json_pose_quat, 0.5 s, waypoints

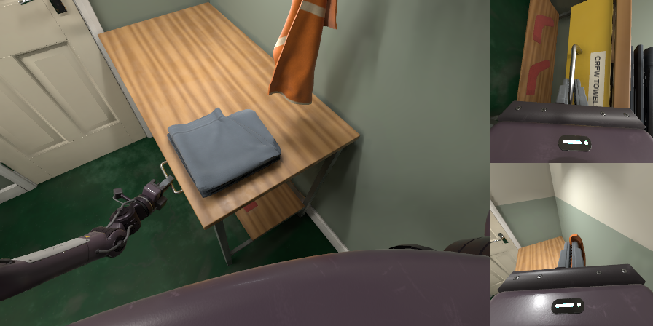R 672 -319 1403, 97 -6 -22, -6 -100 0, 3. L 579 140 725, 73 -54 -42, 15 -46 87, 10. Base. Head -14 57. Camera 124 -17 1475, 52 -13 -84, -25 -97 0
{"right": {"position": [0.672, -0.319, 1.403], "rotation": [0.019, 0.781, -0.023, 0.624], "gripper": 0.003}, "left": {"position": [0.579, 0.140, 0.725], "rotation": [0.444, 0.797, 0.268, 0.309], "gripper": 0.010}, "base": [0.000, 0.000, 0.000], "head": [-0.251, 0.999]}

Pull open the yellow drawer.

{"right": {"position": [0.672, -0.320, 1.403], "rotation": [0.018, 0.781, -0.023, 0.624]}, "left": {"position": [0.577, 0.148, 0.727], "rotation": [0.446, 0.796, 0.266, 0.311], "gripper": 0.000}, "base": [0.000, 0.000, -0.001], "head": [-0.252, 0.998]}
